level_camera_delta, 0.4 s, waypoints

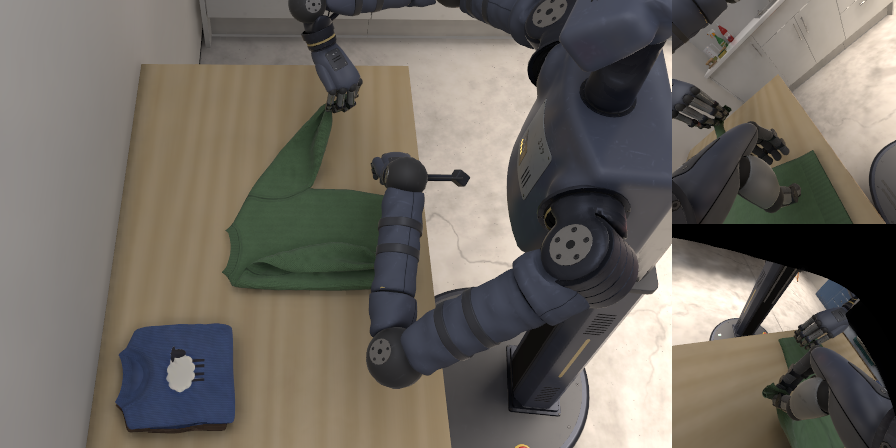R 66 1200 1074, 1 100 1, 63 0 -78, 0, tips 14 37 125, 19 53 126, 6 51 127, -13 47 122, -28 49 109. L 176 1249 881, 0 100 1, 3 1 -100, 42, tips 15 -18 124, 21 -75 125, 4 -75 125, -13 -76 122, -28 -78 109. Base. Camera 1327, 4 84 54, 100 -4 0

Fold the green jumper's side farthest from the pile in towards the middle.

R496463465500513499500t504531487i501484494m500489495r500500500l500501500 L500500500500500500501t500500500i500500500m500500500r500500500l500500500 B500500500
